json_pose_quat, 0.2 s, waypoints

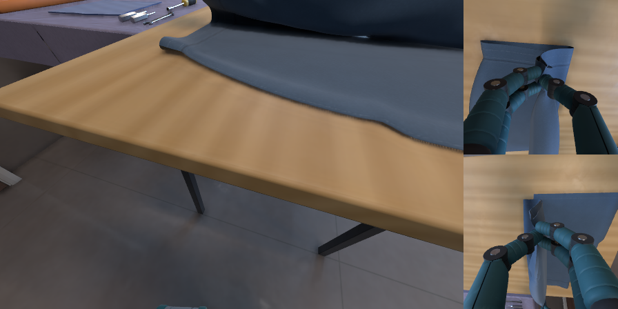R 462 -318 234, 8 -2 -100, -97 21 -8, 0, tips 0 -6 144, 12 1 145, -12 3 146. L 565 91 135, 8 -2 -100, 98 -20 8, 0, tips 0 7 146, 12 -7 147, -12 -6 147. Base. Head 5 49. Camera 169 7 92, 65 6 -76, 9 -100 0
{"right": {"position": [0.462, -0.318, 0.234], "rotation": [0.024, -0.629, 0.776, -0.035], "gripper": 0.000, "thumb": [0.000, -0.006, 0.144], "index": [0.012, 0.001, 0.145], "middle": [-0.012, 0.003, 0.146]}, "left": {"position": [0.565, 0.091, 0.135], "rotation": [0.034, 0.774, 0.632, 0.023], "gripper": 0.000, "thumb": [0.000, 0.007, 0.146], "index": [0.012, -0.007, 0.147], "middle": [-0.012, -0.006, 0.147]}, "base": [0.000, 0.000, 0.000], "head": [0.091, 0.861]}

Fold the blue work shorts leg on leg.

{"right": {"rotation": [0.021, -0.629, 0.777, -0.032], "thumb": [0.000, 0.017, 0.130], "index": [0.012, -0.015, 0.136], "middle": [-0.012, -0.015, 0.136]}, "left": {"thumb": [0.000, -0.020, 0.130], "index": [0.012, 0.014, 0.137], "middle": [-0.012, 0.014, 0.137]}, "base": [0.001, 0.000, 0.000]}
